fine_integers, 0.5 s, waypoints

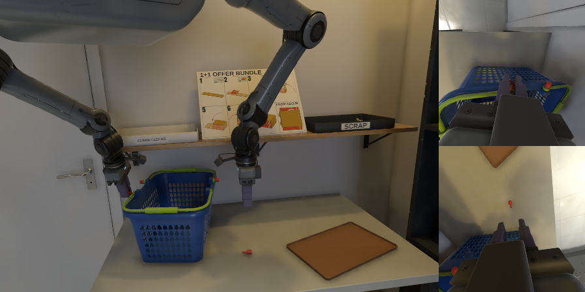R 159 -412 1004, 0 0 -100, -83 55 0, 30. L 462 -97 1015, 28 -20 -94, 76 -55 34, 13. Base. Camera -467 66 1372, 83 -51 -23, -53 -85 -5
15887,-41179,100421,14797,-27659,43,3046,46173,-9750,101463,25134,12862,2235,1337,0,0,0

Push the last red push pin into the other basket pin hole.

15485,-42563,85062,15113,-27538,29,3046,46205,-9708,101467,25132,12859,2239,30,-6,-10,0
